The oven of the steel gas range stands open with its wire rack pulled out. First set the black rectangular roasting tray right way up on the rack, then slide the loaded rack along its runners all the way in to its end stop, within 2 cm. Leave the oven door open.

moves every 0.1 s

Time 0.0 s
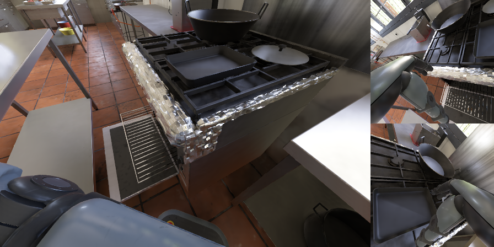C548 R520503350499600500530500595096t517487622i529606624m506607625r482607621e571496273 L424495353500600501470501405096t517513622i529394623m506393625r482393621e395509270

Lm500501500r500501500
L501501500t500495502i499506501m500506500r501506500
L503502500t500489502i499511501m500512500r501512500
L504502500i499511501m500512500r501512500
Lt500489500i499512500m500512500r501512500
Lt500490500i499512500m500512500r501512500
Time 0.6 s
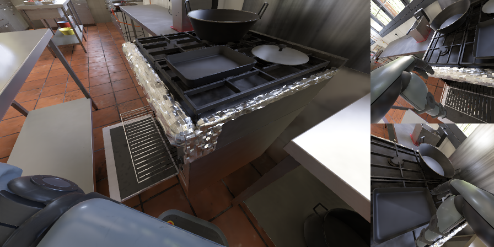C548 R520503350499600500530500595096t517487622i529606624m506607625r482607621e571496273 L425495353500600501470501405078t517501624i528407625m506407625r483407621e395509270

Lt500490500i499511500m500512500r501512500
Lt500488500i499511500m500512500r501512500
Lt500489500i499512500m500512500r501512500
L501501501t500490500i499512500m500512500r501512500
L504507504501502500500t500491500i499512500m500512500r501512500
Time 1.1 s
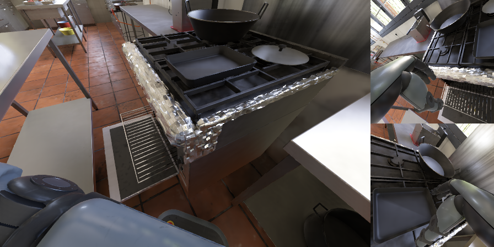C548 R520503351499600500530500595096t517487622i529606624m506607625r482607621e571496273 L425496354500600501470501405043t517485624i526426625m506425625r485426621e395509270

L511517510503505499500t500490500i499506500m500505500r500505500e492510503
L520527516505508498500t500490500i500505500m500505500r500505500e489515505
L531536519506511498500t500496499i500505499m500503499e488520508
L545543518506515497500i500502500m500501500r500501500e488524514
L560547512507519495500t500498500i500502500m500501500r500501500e488527516
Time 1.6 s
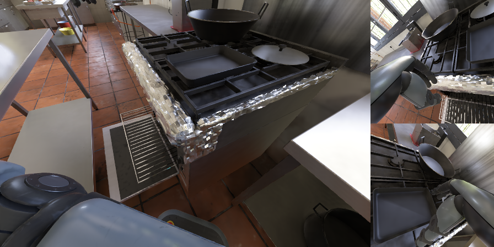C548 R520503351499600500530500595096t517487622i529606624m506607625r482607621e571496273 L439511362503600509454510412024t517475623i525435624m506434624r486434621e389518274

L572548503507522494500t501488497i500505498m500503499e490528519
L579546492507524493500t500498500i500499500m500501500e494527522
L578540482506524493500e497524522
L572532474505523493500t499504501e500520521
L558524473504519494500i500499500e502513516
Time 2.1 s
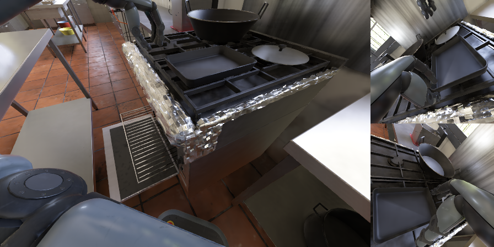C549 R520503350499600500530500595096t517487622i529606624m506607625r482607621e571496272 L478534357519597516424525440021t517472623i525435625m506435624r486434621e386531284

L539516478502513495500e502507510
L520508488501506497500
L506502496
hold
hold
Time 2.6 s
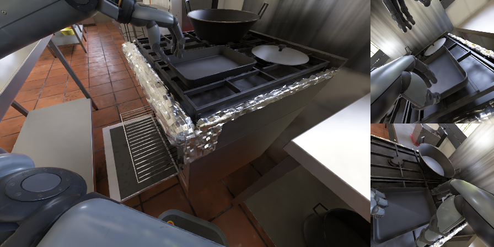C548 R520503351499600500530500595096t517487622i529606624m506607625r482607621e571496273 L489539351525596515419529450021t517472623i525435624m506435624r486434621e387533287

hold
L500500500500501500500
Le501514510
Le502526518
L500500501e504531521
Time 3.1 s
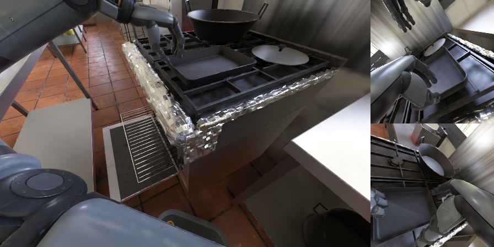C548 R520503350499600500530500595096t517487622i529606624m506607625r482607621e571496273 L489539351525596515418529450021t517472623i525435624m506435624r486434621e387539291

R500500500 Le507535523
Le511535524
Le514535524
Le517536523
L500499500e520535522
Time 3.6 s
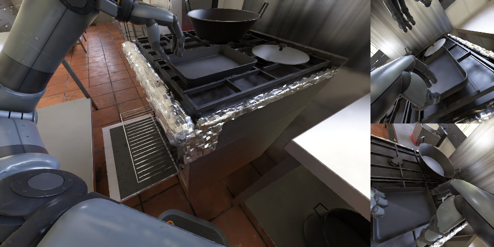C549 R520502350499600500530500595096t517487622i529606624m506607625r482607621e571496272 L489538351525596515418529450021t517472623i525435624m506435624r486434621e394557303

Le525532522
Le525528519
hold
hold
hold
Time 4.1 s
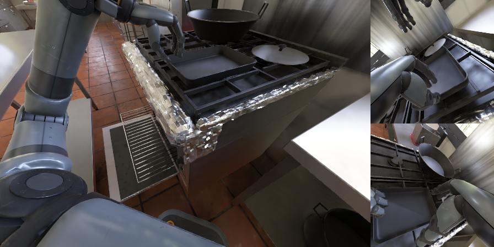C548 R520503350499600500530500595096t517487622i529606624m506607625r482607621e571496273 L489539351525596515418529450021t517472623i525435624m506435624r486434621e402568311

hold
hold
L502506501499502503500
L503512502498503505500
L504514502497504506500
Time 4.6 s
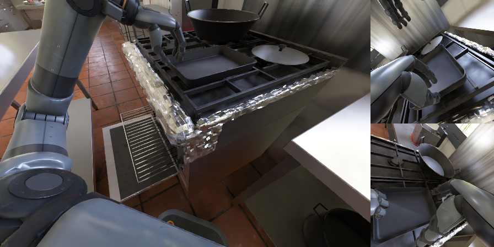C548 R520503350499600500530500595096t517487622i529606624m506607625r482607621e571496273 L490542352521597512416524452021t517472623i525435624m506435624r486434621e403567311

L504514502497504505500
L504513502497502504500
L503512501498501504500
L502511501499500503500
L502510501499500502500
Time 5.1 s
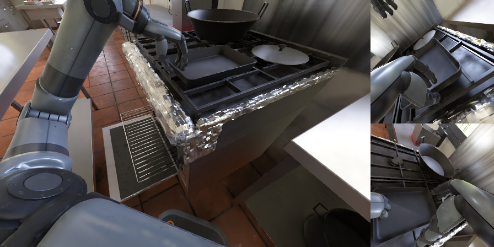C548 R520503350499600500530500595096t517487622i529606624m506607625r482607621e571496273 L491549353514599508413516454021t517472623i525435624m506435624r486434621e404567312

L503511501499500502500
L503511501499500503500
L503511501498500503500
L502509501499500502500
L501506500
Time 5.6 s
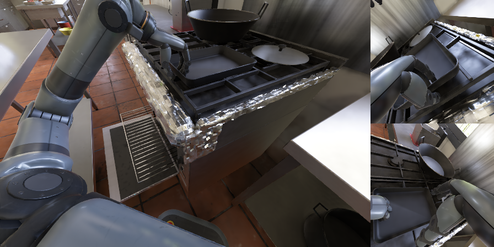C548 R520503350499600500530500595096t517487622i529606624m506607625r482607621e571496273 L493553353510599506412512453020t517472623i525435624m506435624r486434621e404568312

hold
L500504501499500501500t500499501i500501501m500502501r500503500
L500504501t500496500i500503500m500504500r500505500
Lt500496500i500504500m500504500r500505500
Lt500495500i500505500m500505500r500506500
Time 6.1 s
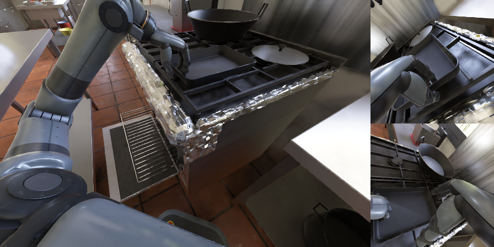C548 R520503350499600500530500595096t517487622i529606624m506607625r482607621e571496273 L493553353510599506412512453015t517469623i525437625m506438624r486439621e404568313

Lt500496500m500504500r500506500
Lt500496500i500505500m500504500r500506500
Lt500496500i499506500m500505500r501506500
Lt500496500i499507499r500505500
Lt500500501i499508499m500505500
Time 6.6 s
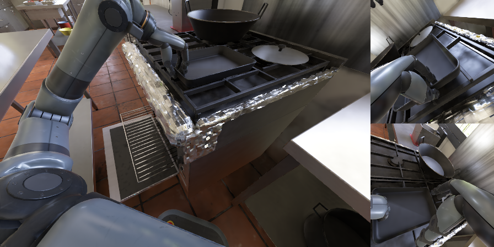C548 R520503350499600500530500595096t517487622i529606624m506607625r482607621e571496273 L493553353510599506412512453006t517465624i525440626m506445624r487448621e404568313

Lt500501500i499509499m500505500
Lt500498499i499507499m500501500
Lt502485495i499508496m500501498r500502500
Lt503473490i499514493m500504497
Lt505465484i499517491m500507496
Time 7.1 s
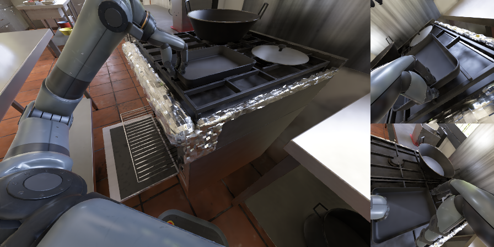C548 R520503350499600500530500595096t517487622i529606624m506607625r482607621e571496273 L493553353510599506412512453000t516462623i524448623m506448623r487448622e404568313

L500504500500500500500t505469485i499513494r500506497
L500499500502500495500e499510496
L499492500505500490500r501507496
L497485500508500486500r501508496
L497481498509500484500
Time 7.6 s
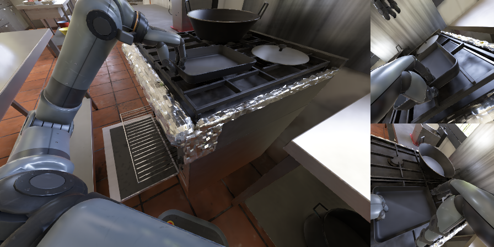C549 R520503350499600500530500595096t517487622i529606624m506607625r482607621e571496272 L493549353526596514415529456000t516461623i524447624m506447624r487448622e403574309

L497481498509499483500
L497482499509499483500t504472487i499515493m500509496
L496482499509499483500
L497483498509499483500
L498485498508500484500
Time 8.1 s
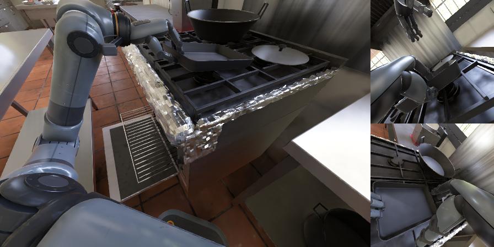C549 R520503350499600500530500595096t517487622i529606624m506607625r482607621e571496272 L492540353553580528429560463000t516461623i524444625m506447625r487447622e403587303

L498487499508500485500i498519491m500509494
L499491499506500490500
hold
L500498499501500498500
hold
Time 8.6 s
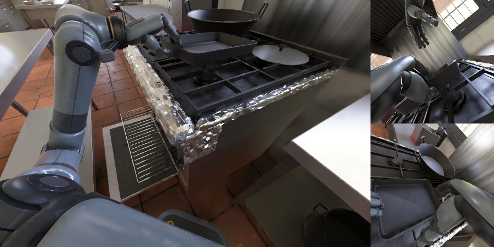C549 R520503350499600500530500595096t517487622i529606624m506607625r482607621e571496272 L492537353561573532436569466000t517461623i524444624m506447624r487448622e405593300

L498498500502499498500
L488498504503496497500
L476499510502492497500
L464499516502488497500
L457499519503486497500
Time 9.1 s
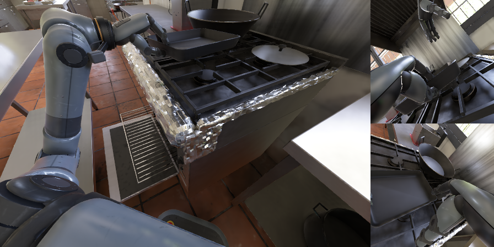C549 R520503350499600500530500595096t517487622i529606624m506607625r482607621e571496272 L480537359557571541442570459000t517461623i524444624m506447624r487448622e403595296

L453500521503485497500
L453500521503484497500
L453500520503483497500
L454499519503482498500
L457500515503482498500e500507489
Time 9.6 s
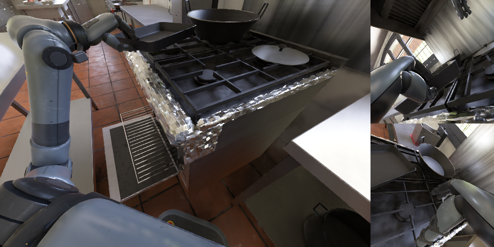C549 R520503350499600500530500595096t517487622i529606624m506607625r482607621e571496272 L454538370544569558460573445000t517461623i524444624m506447624r487448622e400598287

L462501511502482498500e501508490
L466502508502482498500e501507490
L469502506503482499500e500506489
L472502503503482499500e502506491
L474502501503481500500e502507492
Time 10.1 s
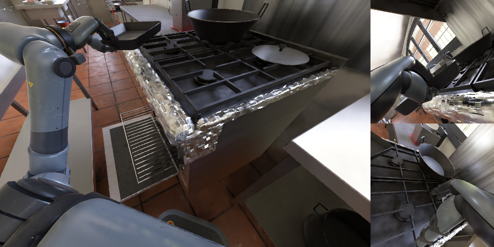C549 R520503350499600500530500595096t517487622i529606624m506607625r482607621e571496272 L436540375523568570482574435000t517461623i524444624m506447624r487449622e399601282

L476503500502481500500e502507493
L477504499502482500500e504506494
L478504498502482500500
L479504498502482500500
L480506498502482500500
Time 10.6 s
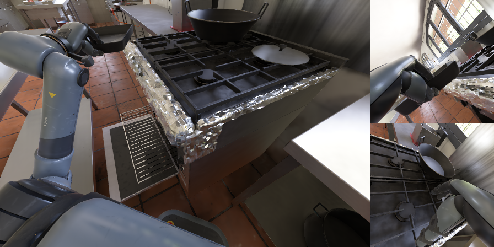C549 R520503350499600500530500595096t517487622i529606624m506607625r482607621e571496272 L422543375499568573505573432000t517461623i524444624m506447624r487449622e400604280

L479510498502482501500t504473488m500510494
L480519497502482501500
L481528497502483501500
L487539496502487501500e511520470
L494547496502492501500e513521461
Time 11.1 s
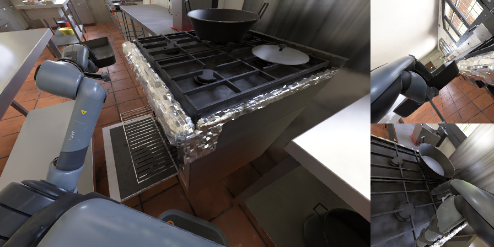C549 R520503350499600500530500595096t517487622i529606624m506607625r482607621e571496272 L412559373478568570524573436000t517461623i524444624m506448624r487450621e404611271

L499551495502496501500e517521457
L501551495i498520491r500504498e520519456
L502551496502500502500
L503551496502500503500
L504552496
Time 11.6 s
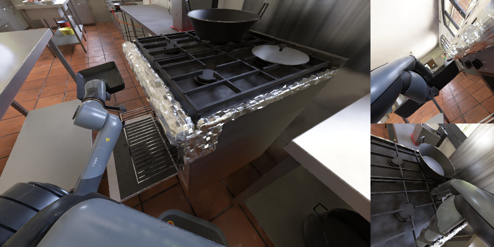C549 R520503350499600500530500595096t517487622i529606624m506607625r482607621e571496272 L413589372476568569525573437000t518462623i524444624m506448624r487450621e415621250

L505551496
L508551497e526506473
L511550498e515501478
L514549498e507498483
L517548499e505498488
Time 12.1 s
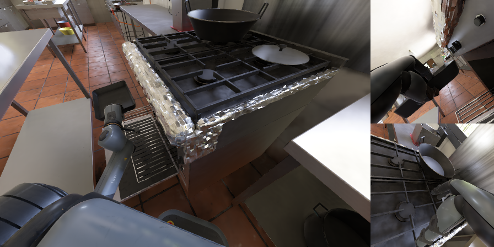C549 R520503350499600500530500595096t517487622i529606624m506607625r482607621e571496272 L419617371476568569525573437000t518462623i524444624m506448624r487450621e425623236

L521548500501501501500e505500494
L524547501t502472487e505501499
L526544501501500501500e499501504
L527543502501500501500e500502508
L527542502e505503510
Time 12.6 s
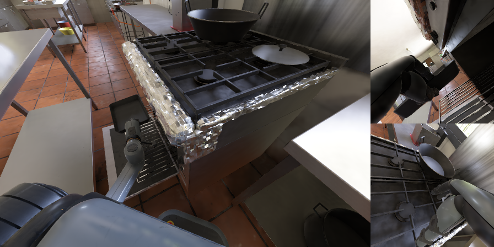C549 R520503350499600500530500595096t517487622i529606624m506607625r482607621e571496272 L432644372476569568525572435000t517462623i524444624m506448624r487450621e426623236

L528542502501500501500e507504512
L529542502e506504515
L527540501500501501500e505504517
L521533501e503503515
L514526501e502502513
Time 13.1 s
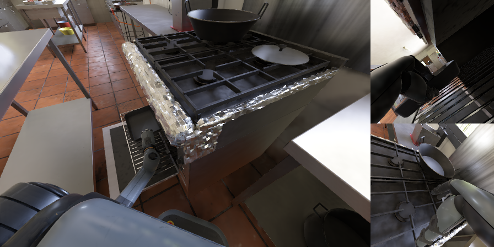C549 R520503350499600500530500595096t517487622i529606624m506607625r482607621e571496272 L445666373477571567525571434000t517462623i524444624m506448624r487450621e431626244

L508520500e500501511
L504517499e498501509
L502514499e497500509
L500512500e498500508
L500506500e499500505
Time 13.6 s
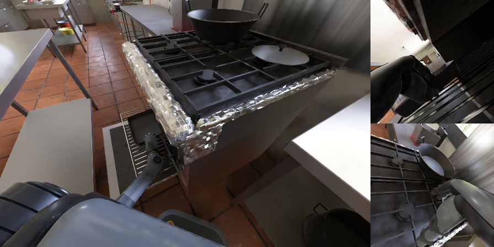C549 R520503350499600500530500595096t517487622i529606624m506607625r482607621e571496272 L447675374477571567525571434000t517462623i524444624m506448624r487450621e431626248

Le499500502
L501498499t501473488
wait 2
L500498499
hold
L500497499
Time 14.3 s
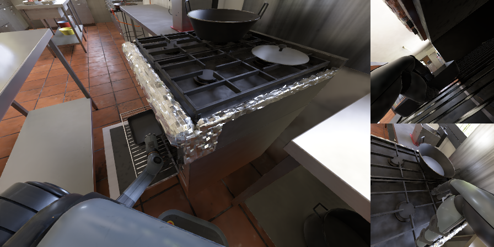C549 R520503350499600500530500595096t517487622i529606624m506607625r482607621e571496272 L447675373477571567525571434000t517462623i524444624m506448624r487450621e431626249

hold
hold
hold
L500499499500499501500
L500501500498499500500
L500502500496500499500e502501499
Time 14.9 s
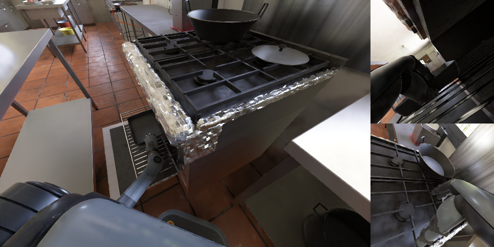C549 R520503350499600500530500595096t517487622i529606624m506607625r482607621e571496272 L447676373477573565526569432000t516462623i524445624m506448624r487449621e432627248

L500502500495500498500e500500500
L499503500495500498500e499500501
L500503501495500498500e499500502
L500503500496500499500
L500504500
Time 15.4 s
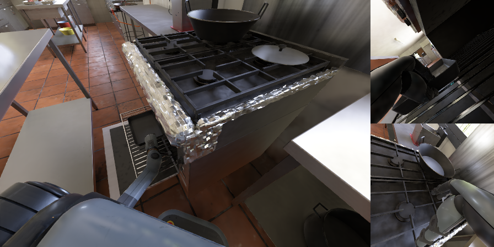C549 R520503350499600500530500595096t517487622i529606624m506607625r482607621e571496272 L447678374480580557528560425000t516462623i524446624m506448623r487450621e432627249

L500505499500500500500
L500498499501500500500t503473488m500510494
hold
hold
hold
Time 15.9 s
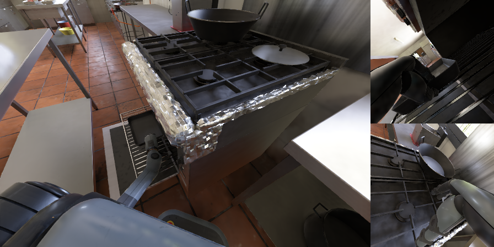C549 R520503350499600500530500595096t517487622i529606624m506607625r482607621e571496272 L447678373480580557528560425000t516462623i524446624m506448623r487450621e432627248

hold
L500499500
L500500500498500500500t502480492i499513494m500507495r500503499
L500499500t501494499i500504499m500502499r500501500
Lt500501500i500499500m500499500r500499500e495499502
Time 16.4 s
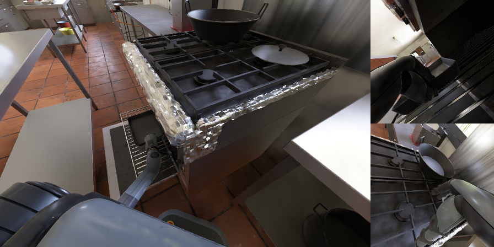C549 R520503350499600500530500595096t517487622i529606624m506607625r482607621e571496273 L447678374481581555528559424000t516462623i524446624m506448623r487449621e433627248

L500498500499500499500t500501500i500499500m500499500r500499500
L500497500497500498500t500502500i500498500m500498500r500498500e495499501
L500496500t500502500i500498500m500498500r500497500
L500493499499500500500t500505499i501494500m500492500r499493499
L499482498499501501500t500507499i501493500m500491500r499488500
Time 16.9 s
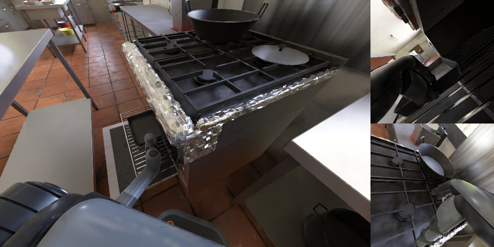C548 R520503350499600500530500595096t517487622i529606624m506607625r482607621e571496273 L447676373482583553529556423006t516466624i524442624m506444624r487445621e431626249

L498471497499503501500t501502500i500497500m500496501r499493500
L493465495499504500500t501502500i500497500m500497501r499494500
L483468494499506500500t501499500i500499500r500500499
L467480493499510500500t501495499i500502499m500500499r500501500
L453492492500512500500t500497500i500503500m500503500r500503500
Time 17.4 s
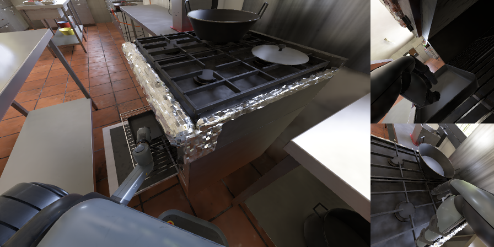C548 R520503350499600500530500595096t517487622i529606624m506607625r482607621e571496273 L439661371487584553520554419014t517469623i525438624m506438624r486438621e423623241

L447499492500513500500t500497500i500501500m500501500
L445501492500514500500t501491497i500504499m500503499r500504500
L444502493501514500500t500498500i500503500m500503500
L444504493501513499500t500497500i500502500m500501500r500504500
L446507492500513499500t501490497i500506498m500503499
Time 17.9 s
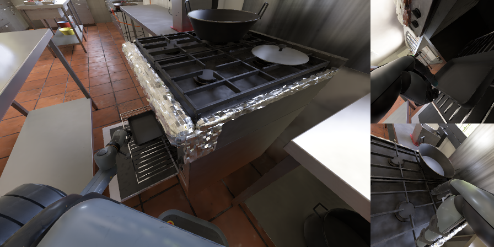C548 R520503350499600500530500595096t517487622i529606624m506607625r482607621e571496273 L410662367501584555500555416004t517463622i525442624m506441624r486442621e410615235

L450510493500513500500t499500501i500502500m500503500r500505500
L461518495500511500500t499501502i500501501m500504501r500505500e501505516
L475526496500509500500t499503502
L488533497500507500500t500499501i500503501m500504500
L496535499500505500500t500496500i500504500m500504500
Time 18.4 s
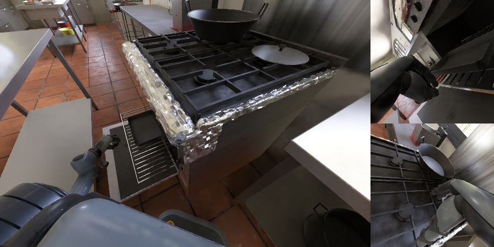C548 R520503350499600500530500595096t517487622i529606624m506607625r482607621e571496273 L392673364512584554484555418000t517461623i524444625m506446625r487448621e411618243

L501535500500504500500t500498500m500501500
L504530502500503500500t501490497i500506498m500503499
L510520505t503479491i499512495m500507497
L515510507499501500500t504469484i499517491m500510495
L518504508t503479490i499513494m500507497
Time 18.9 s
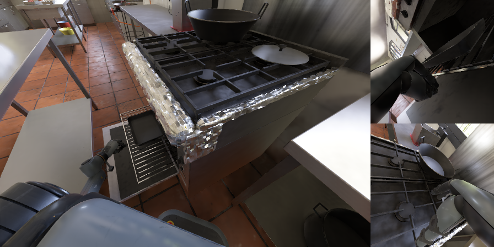C549 R520503350499600500530500595096t517487622i529606624m506607625r482607621e571496272 L396687366515584553480555419000t516455622i524448624m506449624r487448621e416621252

L519501509t502488495i499508497m500504498
L521500511t501497498i500503499m500501499
L525500513t501502500i500499500m500499500
L533500517
L539500520
